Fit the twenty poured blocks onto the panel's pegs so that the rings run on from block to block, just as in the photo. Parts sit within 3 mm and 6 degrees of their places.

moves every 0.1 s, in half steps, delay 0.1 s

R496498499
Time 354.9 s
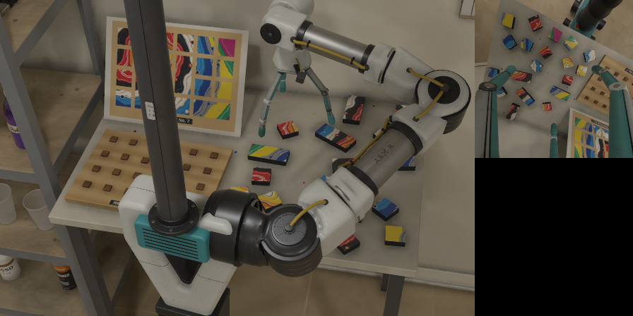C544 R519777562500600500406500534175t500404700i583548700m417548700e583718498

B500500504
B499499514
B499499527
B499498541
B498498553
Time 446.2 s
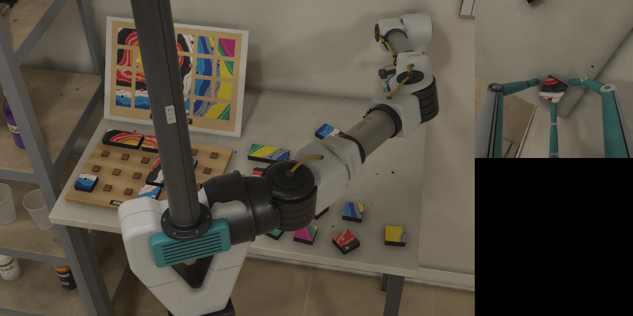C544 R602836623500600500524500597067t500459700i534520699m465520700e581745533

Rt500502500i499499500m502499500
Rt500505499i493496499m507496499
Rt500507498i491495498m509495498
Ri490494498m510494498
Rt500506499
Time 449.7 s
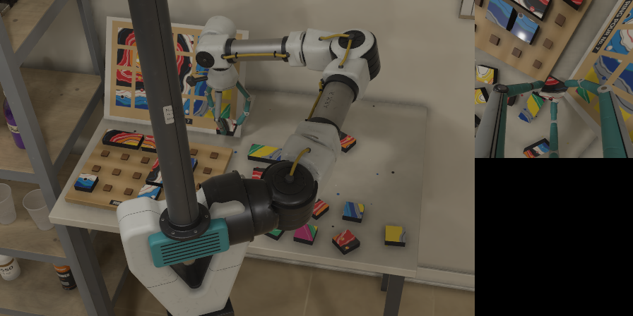C544 R475820603501600500528500596051t500470699i528517699m472516699e552731553

R347498473t500501499e389500537
R349500474501502503500m511498498e384502533
R363508476t500501500
R383518478
R419528484
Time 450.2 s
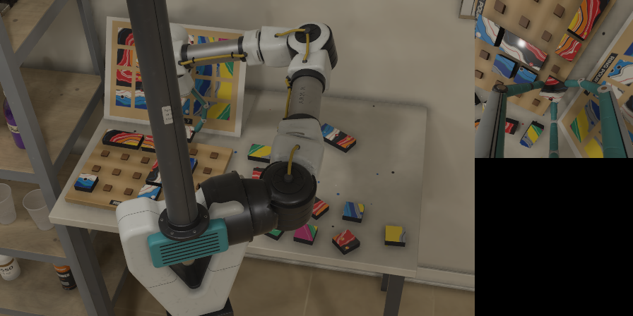C544 R446821599500600500529500596051t500470699i529517699m472516699e530730560

R453534491
R478528495
hold
hold
hold
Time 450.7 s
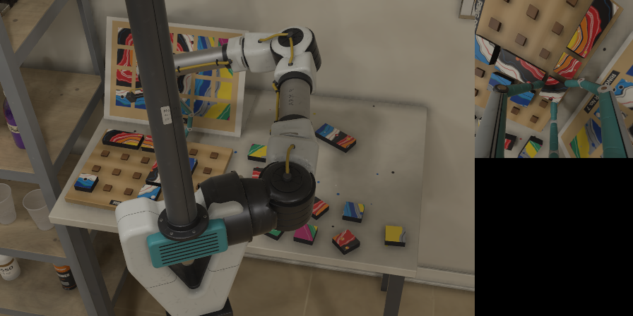C544 R438826598500600500529500596051t500470699i529517699m472516699e521734562

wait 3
R501498498
hold
hold
R503510499
R506520500
R506526500
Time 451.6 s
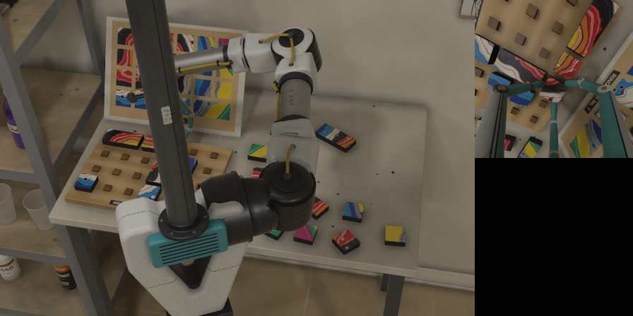C544 R439828598500600500529500596051t500470699i529517699m472516699e522735562

R504522501
R501514498
R499508497
hold
R499502497
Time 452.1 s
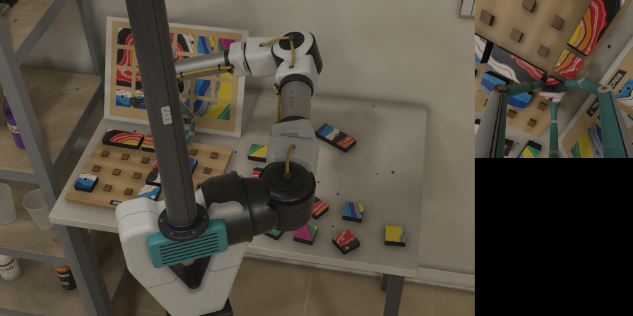C544 R439831598500600500529500596051t500470699i529517699m472516699e522736562

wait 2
Ri495499499m505499499
Rt500499500i500500501m501500500
Ri501501500m499501500
Rt500498500i502501500m499501500
Rt500498500m499501500
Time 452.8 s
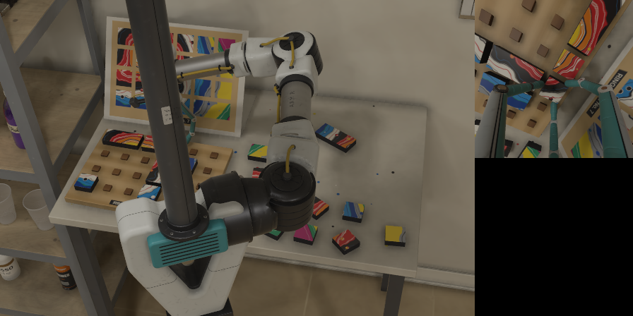C544 R439831598499600500529500596053t500470699i529517699m471517699e522737562

hold
R499488497t500492501i506503501m496502500
R499466497t500484501i513507501m491505500e496480499
R510448495t500478500i517510500m490506500
R532438494500502500500t500479500i516509500
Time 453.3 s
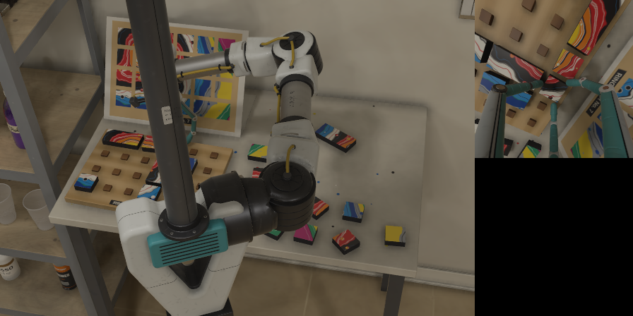C544 R440830599500600500529500596063t500465699i534520699m466519699e522736562

R568444493501504498500t500494500i504502500
R601458493500508500500t500504500i496497500
R627474491498512499500t500506500i494496500
R640484491498516499500t500504500i496498500e624492463
R644492490498518499500i498499500e620496455
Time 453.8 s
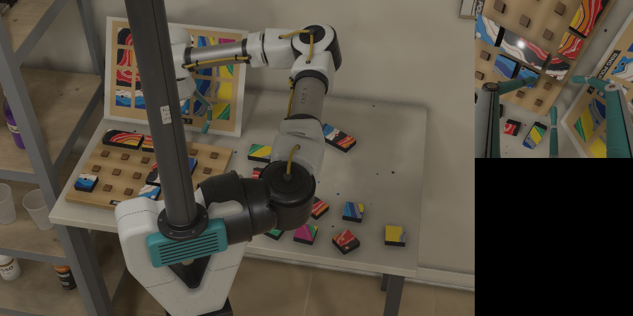C544 R452821598500600501532500595084t500451699i543525699m460523699e535731559

R646496491501518498500e617498450
R645496495501520498500e615504445
R646498497501520498500e612512440
R645498499498520499500e605514437
R645498501498520499500e600514434
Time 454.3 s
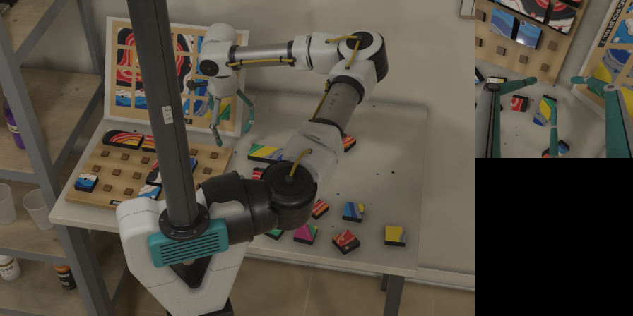C544 R483820597500600501545500589082t500452699i541524699m460523699e562731547

R645498506498520499500
R644498509501520498500
R645496514501520498500
R646496516501520498500
R645496520501520498500e557516441
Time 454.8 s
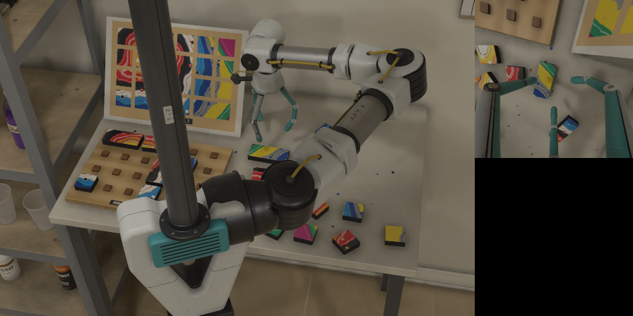C544 R512820599500600500556500583082t500452699i541524699m460523699e579735534

R644498524500520500500e552516445
R643498526501520498500e544514449
R643502526501518498500e535514457
R634512523501514498500
R617524522
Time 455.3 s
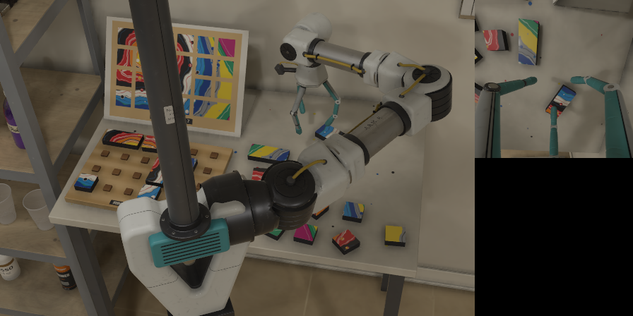C544 R537820603500600500566500575082t500452699i541524699m460523699e586737526

R587534516
R554544509
R525540502
R508526501
R501512498
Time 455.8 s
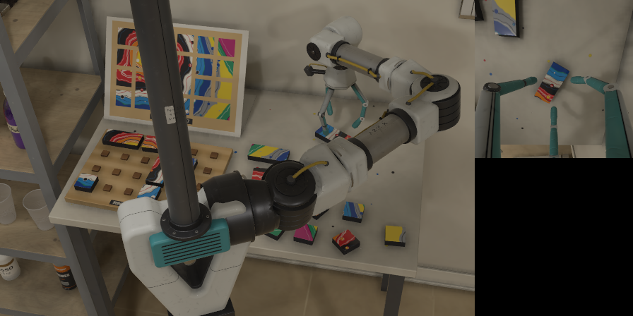C544 R554828607500600500568500573082t500452699i541524699m460523699e589740522

hold
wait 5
R497496497
hold
hold
R498516499
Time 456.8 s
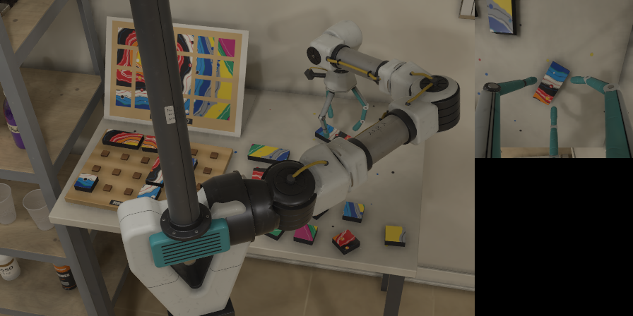C544 R554829607500600500568500573082t500452699i541524699m460523699e589740522

R500534500
R500544500
R501538498t500503500i498499500m502499500
R501524498t500508500i493496500m507496500
Rt500512500i490494500m510494500
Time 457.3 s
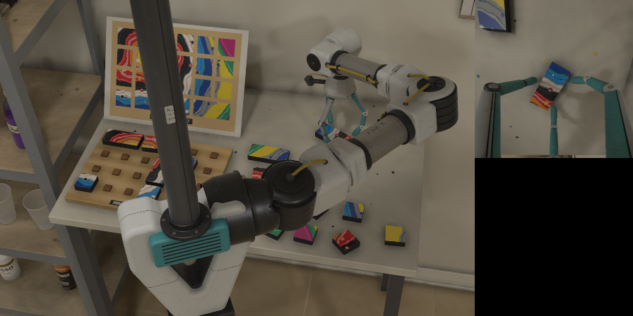C544 R554835607500600500568500573079t500454699i540523699m460523699e588742523

Rt500501500i499499500m501499500
Rt500504499i494497499m505497499
Rt500506499i493495499m507495499
R499492497t500508499i491494498m509494498
R497472497t500509499i494495499m507495499
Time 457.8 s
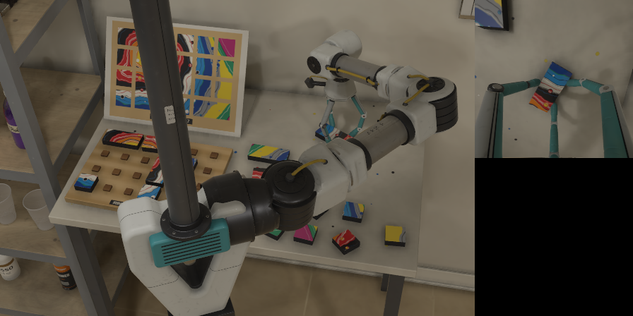C544 R554836607500600500568500573060t500461699i530519699m470519699e588742524

R495448496t500510499m504495499
R484424492t500509499i498495500m502494500
R466412489500496500500i498494499e499476502
R432422482500490500500e492474510
R399440475498482499500i499493499m501493499e480476521
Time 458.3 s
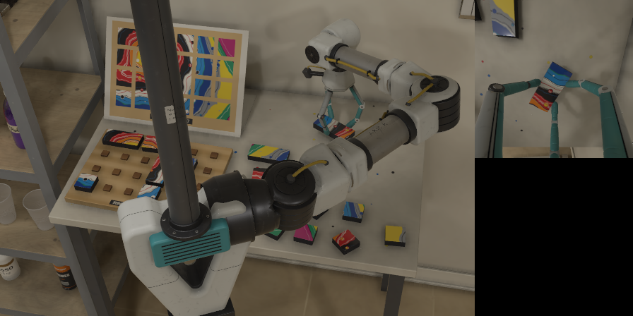C544 R551826607500600501568500574057t500462699i528519699m472518699e589740522

R371464468498472499500e473480531
R358480466498460499500e465482541
R354490465500450500500e459484548
R352494462500442500500i500494500m500493499e457488549
R351496462499438502500e449484553
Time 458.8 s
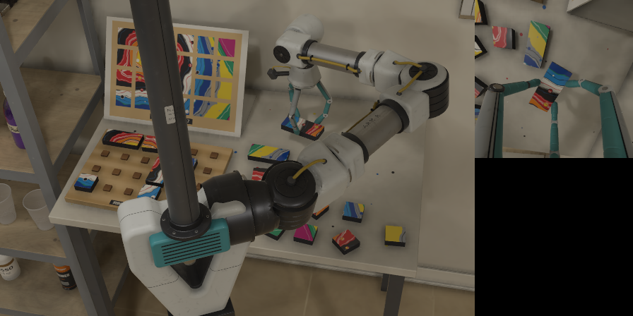C544 R527820601501600500549499587057t500461699i528518699m472518699e584736528

R351496462499434502500
R351498462499434502500
R352498464500432500500
R352498464500434500500e421488562
R352496464500434500500e414488562
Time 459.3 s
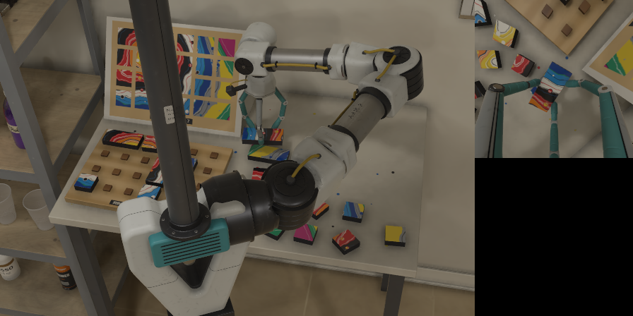C544 R499820595500600500508500600058t500461699i528518699m472517699e573733539

R351498462499434502500e411490559
R352498462499434502500e406488555
R352498464499434502500
R352496464500432500500
R350496463500432500500
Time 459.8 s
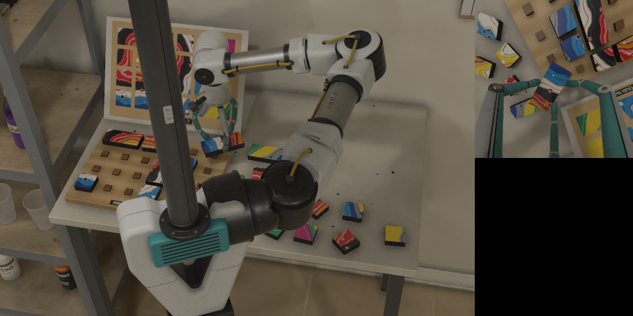C544 R470820588500600500465500594058t500461699i528518699m472517699e555730551

R351496462500432500500
R351498462499434502500e383504537
R352498462499434502500e376502531
R352498464499434502500e376502525
R352498464500434500500e372508519
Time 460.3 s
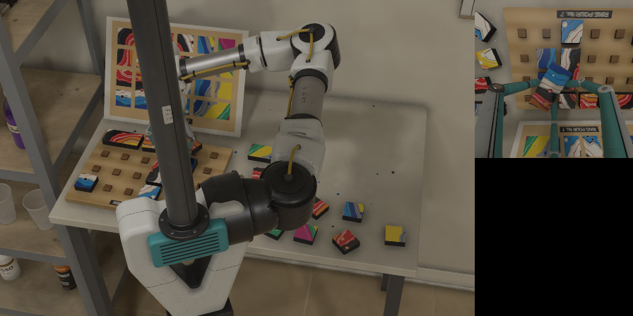C544 R442820582500600500427501569058t500461699i528518699m472517699e532730560

R352498462500438500500e370508512
R352498462502444501500e368510505
R351498462501454503500e366512498
R354502463501464503500
R370510468499476502500
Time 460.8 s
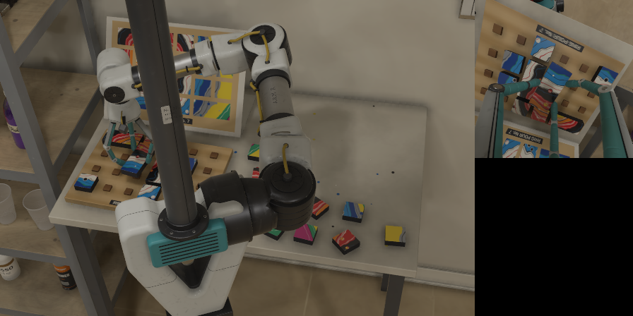C544 R414820576501600500407501537058t500461699i528518699m472517699e505731562

R391518473
R427528480502492501500
R458536488
R481530494
hold
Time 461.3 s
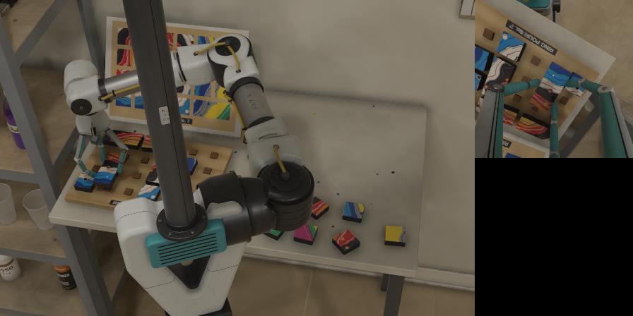C544 R397825572501600500404501529058t500461699i528518699m472517699e487736560

hold
hold
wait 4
R501498496
hold
hold
